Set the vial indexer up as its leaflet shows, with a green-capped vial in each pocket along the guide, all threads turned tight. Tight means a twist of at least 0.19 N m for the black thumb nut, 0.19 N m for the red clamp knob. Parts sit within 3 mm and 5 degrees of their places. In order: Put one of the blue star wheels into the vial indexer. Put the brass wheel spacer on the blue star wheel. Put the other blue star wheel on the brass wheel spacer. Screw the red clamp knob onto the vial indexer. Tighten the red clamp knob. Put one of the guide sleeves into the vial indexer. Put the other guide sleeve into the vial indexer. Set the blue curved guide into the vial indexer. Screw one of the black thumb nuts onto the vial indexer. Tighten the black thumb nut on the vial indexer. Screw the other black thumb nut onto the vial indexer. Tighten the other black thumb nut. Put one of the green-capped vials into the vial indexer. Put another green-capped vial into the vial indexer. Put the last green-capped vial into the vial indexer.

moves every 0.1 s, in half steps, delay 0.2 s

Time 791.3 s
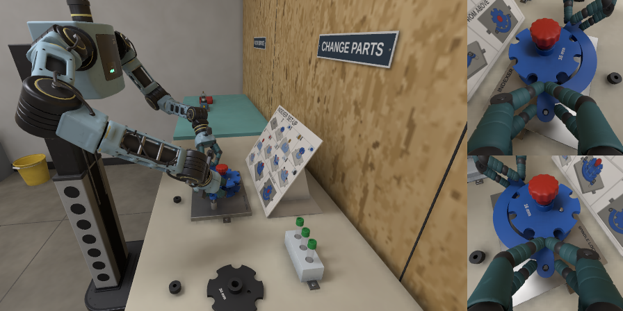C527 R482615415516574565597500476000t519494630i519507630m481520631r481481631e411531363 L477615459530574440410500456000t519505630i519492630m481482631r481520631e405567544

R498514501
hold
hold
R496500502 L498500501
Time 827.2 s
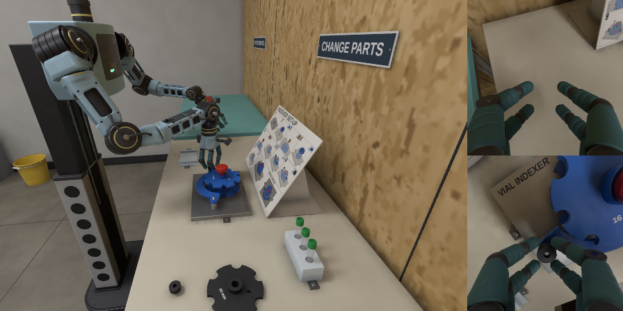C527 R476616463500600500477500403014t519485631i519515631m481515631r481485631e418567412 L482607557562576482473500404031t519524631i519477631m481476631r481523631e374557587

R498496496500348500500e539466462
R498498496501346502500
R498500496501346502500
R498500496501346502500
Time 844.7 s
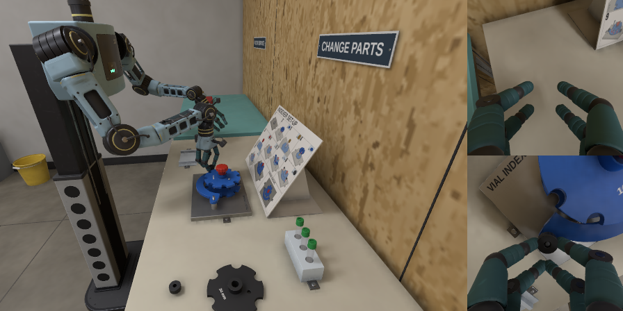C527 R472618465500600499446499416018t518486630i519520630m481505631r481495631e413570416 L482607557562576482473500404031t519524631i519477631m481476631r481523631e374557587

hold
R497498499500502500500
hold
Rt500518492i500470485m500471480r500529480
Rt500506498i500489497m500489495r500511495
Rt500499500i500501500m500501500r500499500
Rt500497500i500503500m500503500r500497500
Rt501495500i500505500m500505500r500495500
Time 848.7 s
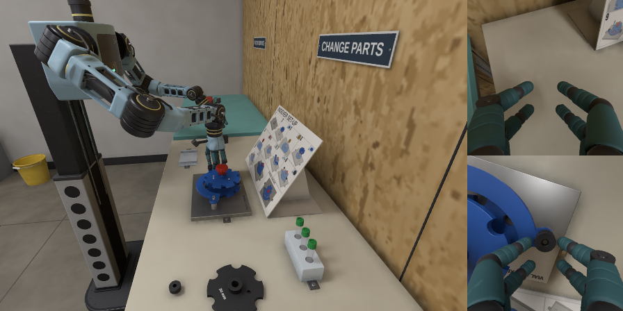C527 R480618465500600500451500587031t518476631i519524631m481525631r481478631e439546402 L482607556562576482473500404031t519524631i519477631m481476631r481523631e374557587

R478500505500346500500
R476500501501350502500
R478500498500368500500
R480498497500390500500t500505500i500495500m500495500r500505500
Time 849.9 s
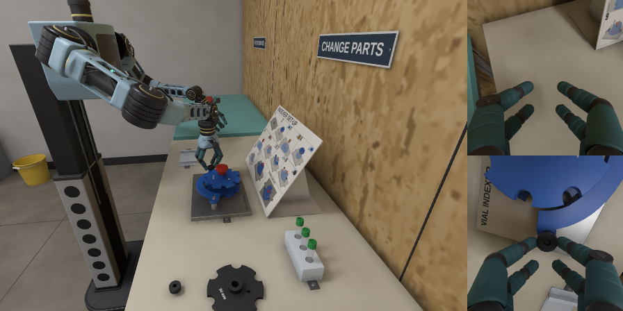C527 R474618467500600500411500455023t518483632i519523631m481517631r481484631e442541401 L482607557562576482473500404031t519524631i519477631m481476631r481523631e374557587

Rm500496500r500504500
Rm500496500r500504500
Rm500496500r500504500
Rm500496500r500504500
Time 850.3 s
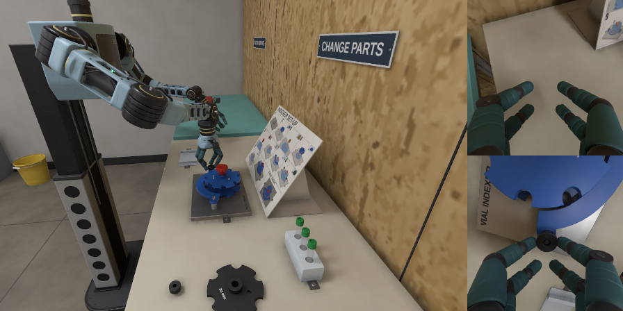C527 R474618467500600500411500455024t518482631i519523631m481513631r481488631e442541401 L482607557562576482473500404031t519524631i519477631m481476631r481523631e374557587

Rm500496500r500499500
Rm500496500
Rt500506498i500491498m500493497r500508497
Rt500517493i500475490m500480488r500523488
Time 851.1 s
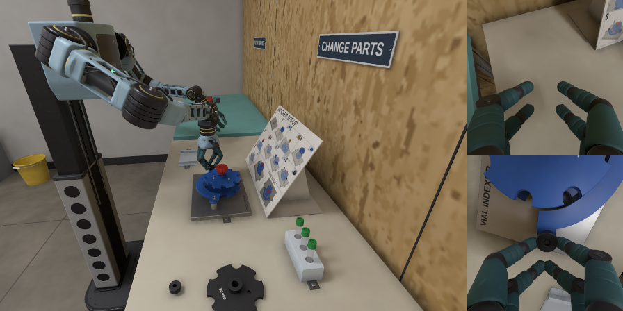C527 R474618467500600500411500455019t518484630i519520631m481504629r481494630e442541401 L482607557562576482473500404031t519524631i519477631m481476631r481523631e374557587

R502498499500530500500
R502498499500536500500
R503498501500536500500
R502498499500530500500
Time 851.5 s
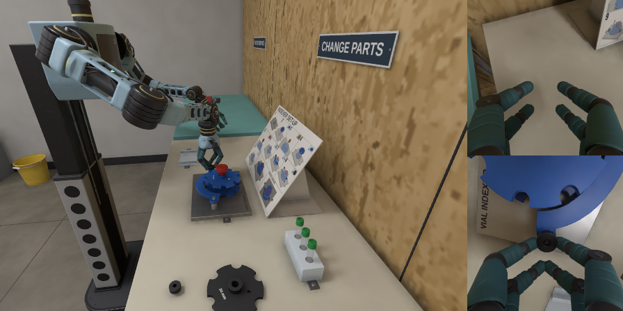C527 R474618467500600500407500464018t518485630i519519631m481504629r481495629e441541401 L482607557562576482473500404031t519524631i519477631m481476631r481523631e374557587

hold
R499498498499512498500
hold
hold
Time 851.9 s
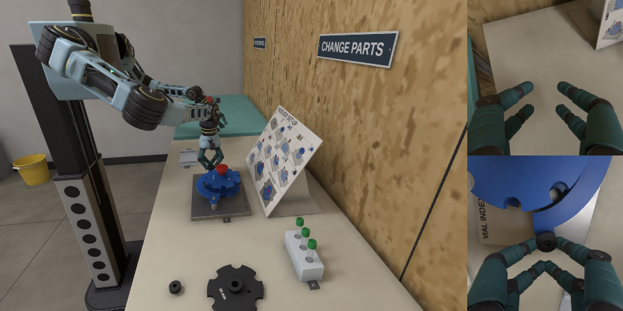C527 R475618467500600500402500478018t517485630i519519631m481504629r481495629e441542402 L482607557562576482473500404031t519524631i519477631m481476631r481523631e374557587

hold
hold
R500498500502512499500
R502498499502524499500
R504498500500540500500e502498504
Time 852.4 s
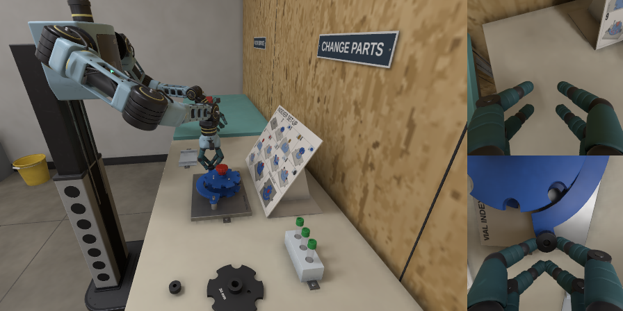C527 R475618467500600499402500479018t517485630i519519631m481504629r481495629e441542402 L482607557562576482473500404031t519524631i519477631m481476631r481523631e374557587

R506498499500550500500
R504498500500550500500
R504498498500542500500i499462477
R502498499500528500500
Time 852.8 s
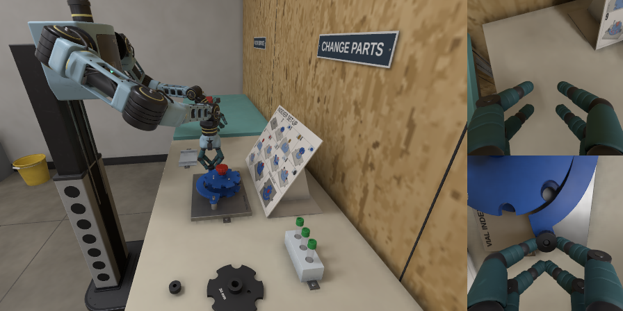C527 R476618467500600500400500494018t517485630i519519631m481504629r481495629e441542402 L482607557562576482473500404031t519524631i519477631m481476631r481523631e374557587

hold
Ri499462477
Rt502524488i499462477
Ri498462477
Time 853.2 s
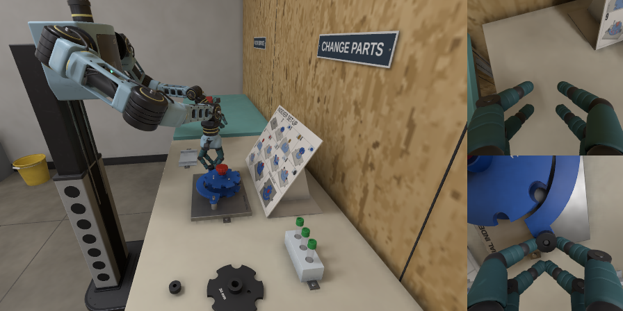C527 R476618467500600500401500512018t517485630i519519631m481504629r481495629e441542402 L482607557562576482473500404031t519524631i519477631m481476631r481523631e374557587

Ri498462477
Rt501519491i499470485m500475483r500526483
Rt500507497i499489496m500491495r500510495
Rt500499500i500501500m500501500r500499500
Rt500497500i500503500m500503500r500497500
R496498497t500495500i500505500m500505500r500495500
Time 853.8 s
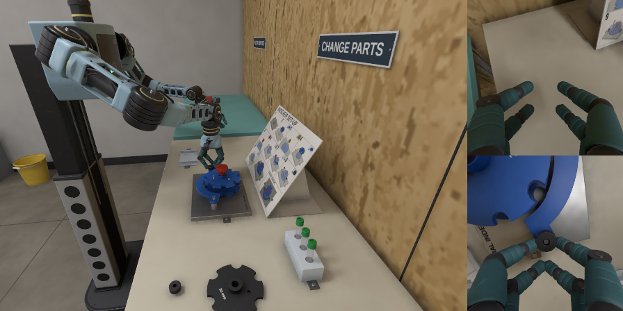C527 R476618468500600500401500513020t517484630i519520631m481506630r481494630e441542402 L482607557562576482473500404031t519524631i519477631m481476631r481523631e374557587

Rt501490501i500510500m500516501r500485501
Rt501489501i500508500m500516501r500485501
Rt501496501i500502500m500514501r500487501
Rt501500500i500497500r500492500
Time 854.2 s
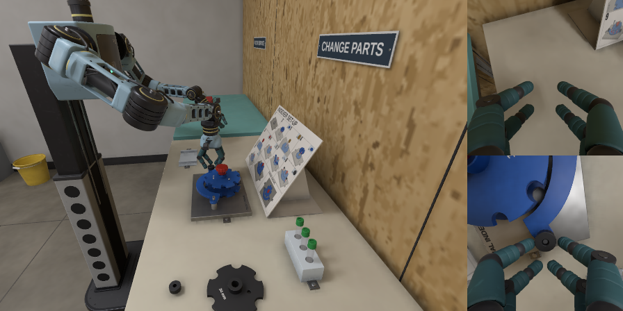C527 R476618467500600500401500513033t517477631i519526631m481514630r481486630e441542402 L482607557562576482473500404031t519524631i519477631m481476631r481523631e374557587

Rr500496500
Rm500502500
hold
hold
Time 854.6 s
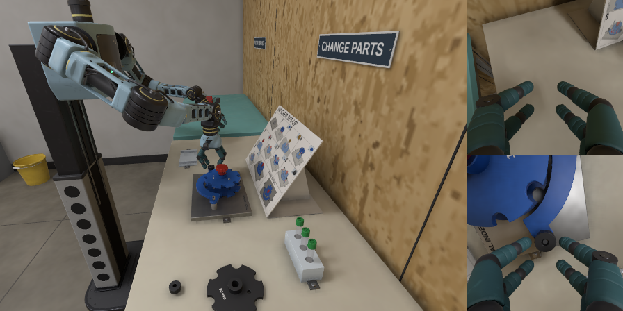C527 R476618467500600500401500513034t518475631i519526631m481524631r481475631e441542402 L482607557562576482473500404031t519524631i519477631m481476631r481523631e374557587

R493472495 L497468499
R482448487500498500500t500505500i500496500m500496500r500504500 L498440501
R447442460502490499500 L498418501501500502500
R408456431500480500500i500496500m500496500r500504500 L498416501
R378482408500472500500t500505500i500496500m500496500r500504500 L497438499
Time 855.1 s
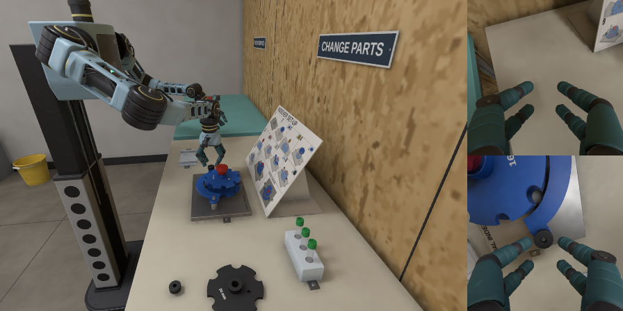C527 R475614467500600500401500513031t518477631i519524631m481524631r481477631e441541401 L482602557562576482473500404031t519524631i519477631m481476631r481523631e374556588

R365502401500470500500i500496500m500496500r500504500
R379516412499474503500t500505499i500492498m500492498r500508498 L497484499
R404520433499482503500t500501500i500498500m500498500r500502500
R439516457t500506498i500492497m500492497r500508497
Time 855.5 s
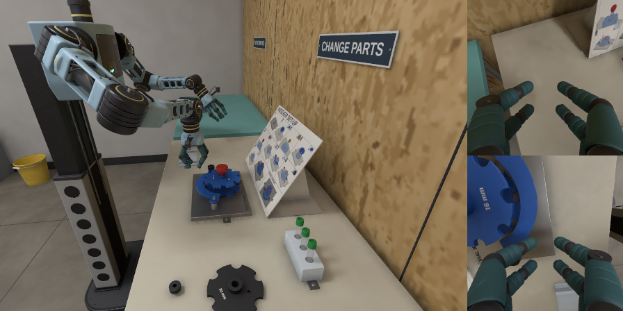C527 R456611452501600500400501498019t518483631i519518631m481518631r481482631e432538381 L482593557562577483473500404031t519524631i519477631m481476631r481523631e375552591

Rt500499501i500501501m500502501r500498501
hold
hold
R495500498
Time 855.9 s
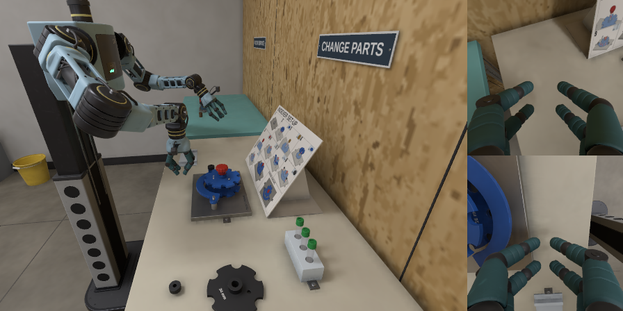C527 R449613447501600500400501494013t518485630i519515630m481514630r481486630e428537377 L482593557562577482473500404031t519524631i519477631m481476631r481523631e375552591

hold
hold
B501495500
B502487500
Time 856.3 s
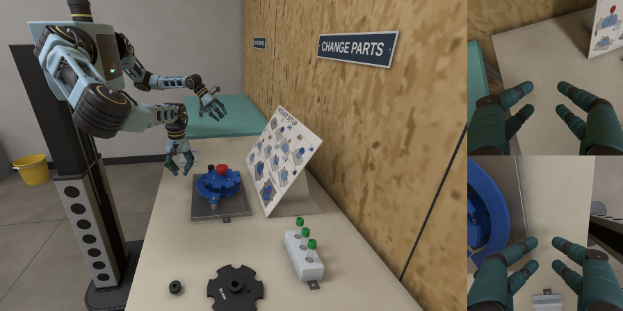C527 R448613447500600500400500494017t518483631i519517631m481517631r481483631e428537376 L482593557562577483473500404031t519524631i519477631m481476631r481523631e375552591

B503477500
B503468500
L500496491502498499500 B505460500
L499496494 B506452501
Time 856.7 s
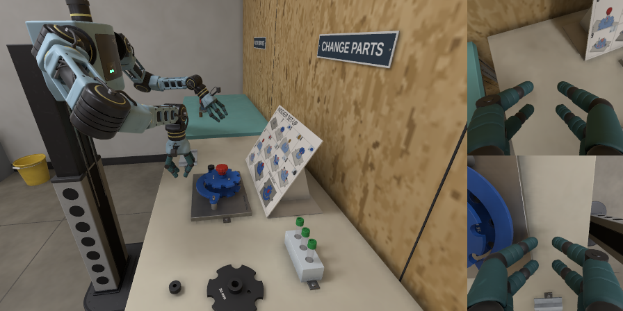C527 R450613442500600499400500494017t518483631i519517631m481518631r481483631e429537372 L483593552562577482473499404031t519524631i519477631m481476631r481523631e376553586

B507445501
B507440500
B508436500
B508433500
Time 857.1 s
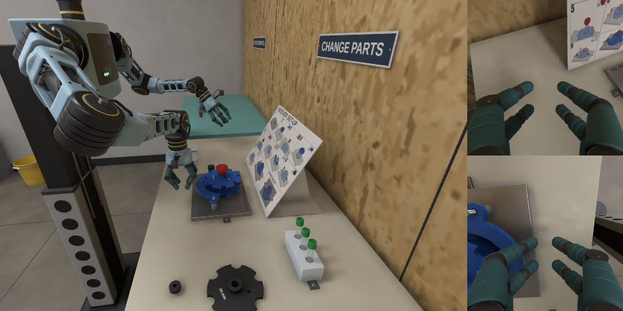C527 R456613418500600500400500494017t518483631i519517631m481518631r481483631e435537347 L489593528562577483474500403031t519524631i519477631m481476631r481523631e382553561

B508431501
B508431500
B508432500
B508435500
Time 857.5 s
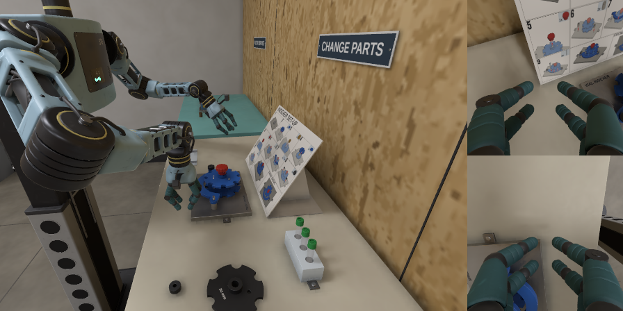C527 R463613390500600500400500494017t518483631i519517631m481518631r481483631e443537319 L496593500562577483474500403031t519524631i519477631m481476631r481523631e389553534

B508439501
B507444500
B506450500
B505458500
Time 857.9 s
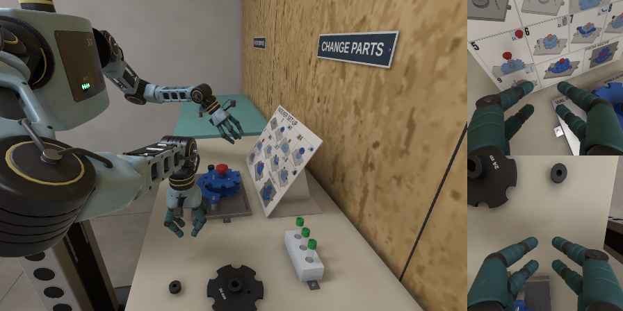C527 R469613367500600500400500493017t518483631i519517631m481518631r481483631e448537300 L502593478562577484474500403031t519524631i519477631m481476631r481523631e394553514

B504466501
B503475500
B502485500
hold
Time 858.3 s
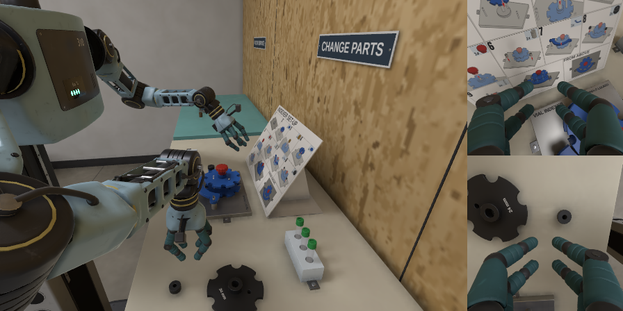C527 R473613351500600500400500493017t518483631i519517631m481518631r481483631e452537282 L506593461562577484474500403031t519524631i519477631m481476631r481523631e398553496

hold
R497498504
hold
hold
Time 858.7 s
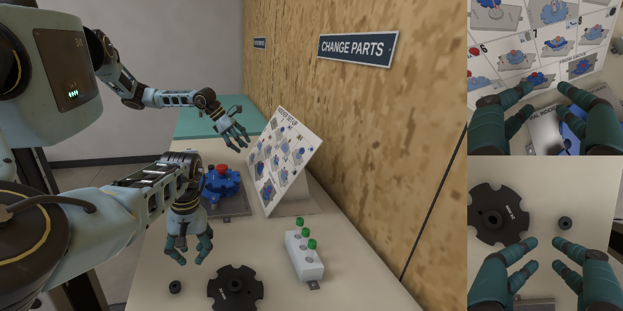C527 R474613349500600500400500493017t518483631i519517631m481518631r481483631e453537279 L507593460562577484474500403031t519524631i519477631m481476631r481523631e399553493

hold
hold
hold
hold
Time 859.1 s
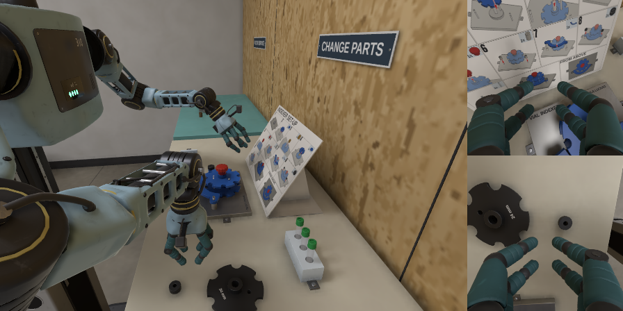C527 R474613349500600500400500493017t518483631i519517631m481518631r481483631e453537279 L507593459562577484474500403031t519524631i519477631m481476631r481523631e400553493

R486508491500498500500
R473518478500496500500
R454530463500492500500
R442536454500490500500
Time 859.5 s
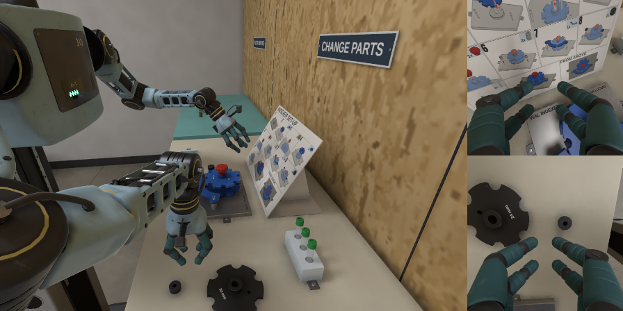C527 R473613349500600500400500493017t518483631i519517631m481518631r481483631e453537278 L507593460562577483474500403031t519524631i519477631m481476631r481523631e400553493

R447538460
R459536469500494500500
R476526483500496500500
hold
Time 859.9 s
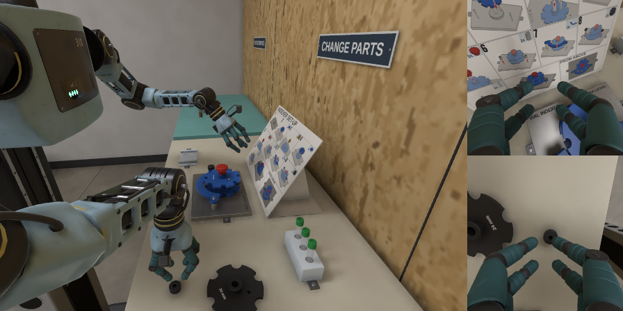C527 R465620342500600500401500488017t518483631i519517631m481518631r481483631e447536273 L506593459562577483474500403031t519524631i519477631m481476631r481523631e400553493

hold
hold
hold
R500520500
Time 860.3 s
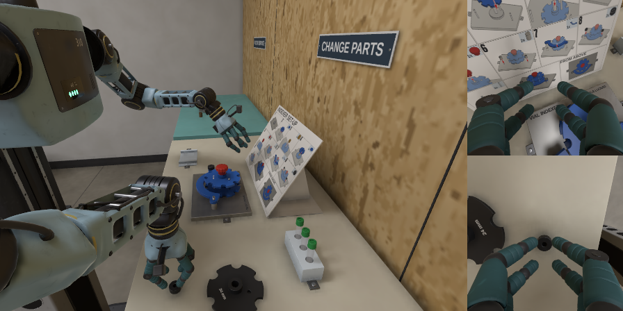C527 R464622341500600500401500487017t518483631i519517631m481518631r481483631e447537273 L507593460562577483474500403031t519524631i519477631m481476631r481523631e400553493

R502540499
R502550499
R502544499
R500528500
R497516499
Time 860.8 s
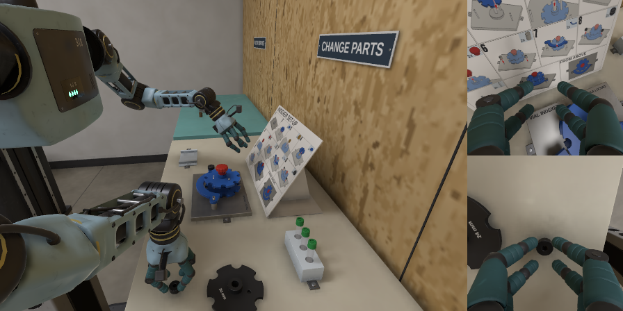C527 R464627341500600500401500487017t518483631i519517631m481518631r481483631e447539275 L507593460562577483474500403031t519524631i519477631m481476631r481523631e400553493

hold
Rt500506500i500496500m500496500r500504500
hold
Ri500496500m500496500r500505500
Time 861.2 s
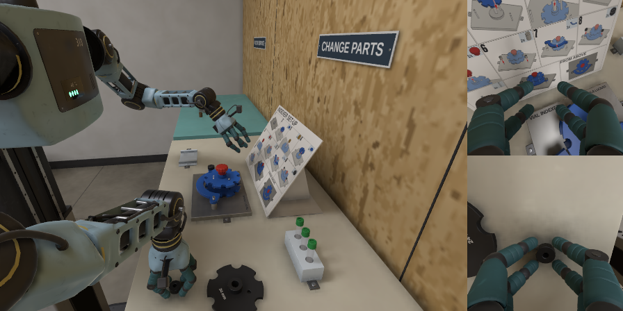C527 R464630341500600500401500487017t518483631i519517631m481518631r481483631e447540275 L507593460562577483474500403031t519524631i519477631m481476631r481523631e400553493

Rt500506499i500496500m500495500r500505500
Rt500506499i500496500r500505500
Rt500505500i500496500m500496500r500505500
Rt500504500i500496500m500495500r500505500
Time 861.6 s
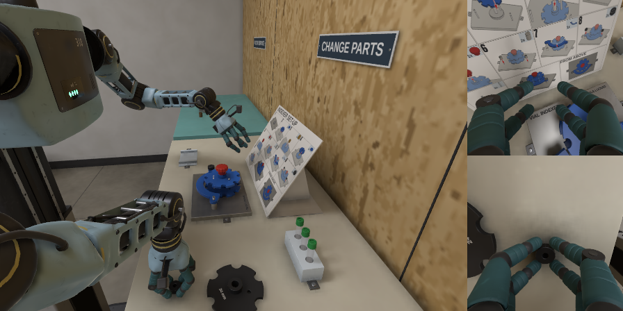C527 R464630341500600500401500487005t518490631i519512631m481513631r481488631e447540275 L507593460562577483474500403031t519524631i519477631m481476631r481523631e400553493

Ri500496500r500505500
Rt500502500i500496500m500495500r500505500
Ri500495500m500495500
Rt500504499i500495498m500495498r500505498
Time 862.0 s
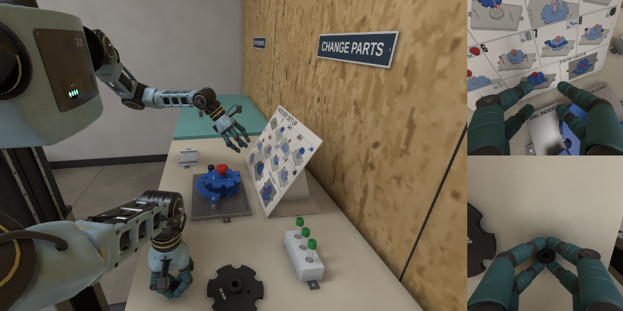C527 R464630341500600500401500487000t518494631i519509631m481509631r481493631e447540275 L507593460562577483474500403031t519524631i519477631m481476631r481523631e400553493

Rt500508497i500489495m500489495r500510495
R499496498t500509496i500489494m500489494r500511494
R498480501
R498462501t500504498i500493497m500493497r500507497
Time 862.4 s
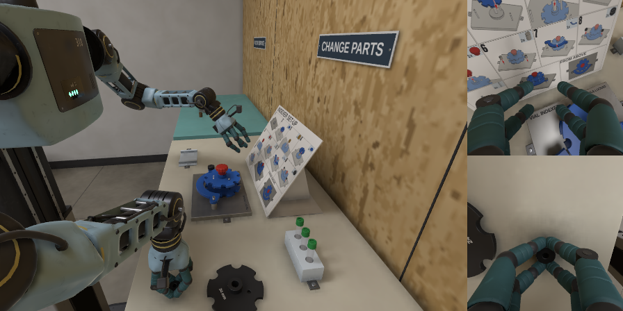C527 R464630341500600500401500487000t519498630i519504630m481504630r481497630e447540275 L507593460562577483474500403031t519524631i519477631m481476631r481523631e400553493

R497450499i500492497m500493497r500508497
R497450499t500504498
R497462499t499505497i500491496m500492496r500508496
Rr500508496
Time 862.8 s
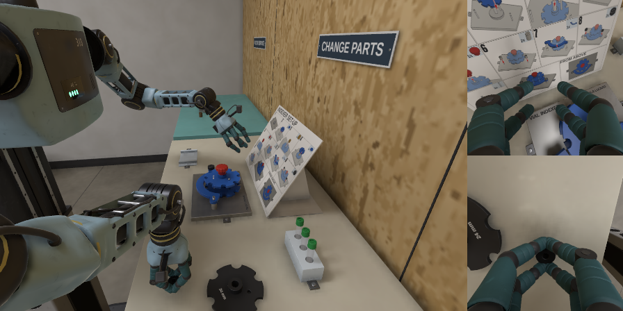C527 R464624341500600500401500487000t519498630i519504630m481504630r481498630e447538274 L507593460562577483474500403031t519524631i519477631m481476631r481523631e400553493

Rt499505498i500492496m500492496
hold
hold
Rm500493497r500507497
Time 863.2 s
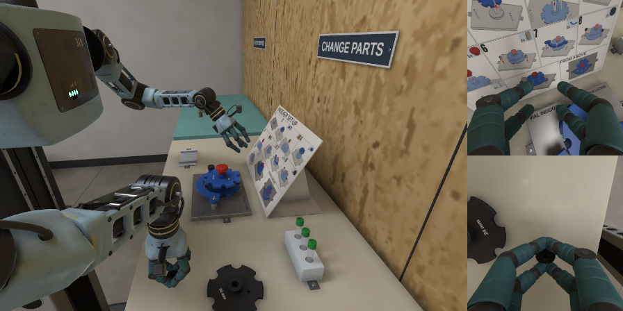C527 R464621341500600500401500487000t519498630i519504630m481504630r481498630e447537273 L507593460562577483474500403031t519524631i519477631m481476631r481523631e400553493

R499496503t500504498i500493497r500506497
R502482517i500494497m500494497
R510468540
R519464580i500493497
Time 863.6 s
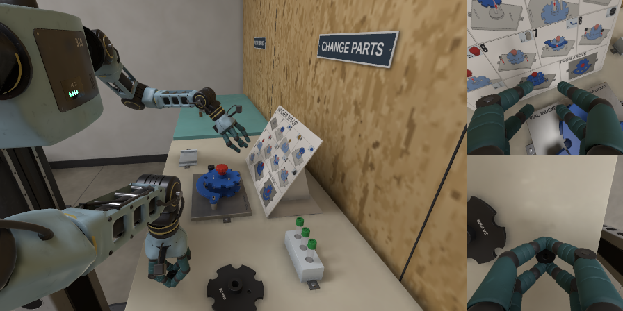C527 R464620342500600500401500487000t519498630i519504630m481504630r481497630e447537273 L507593459562577483474500403031t519524631i519477631m481476631r481523631e400553493

R529468616m500493497r500507497
R535474644i500492496r500508496
R538476659499500498500r500507497
R539474665i500492496
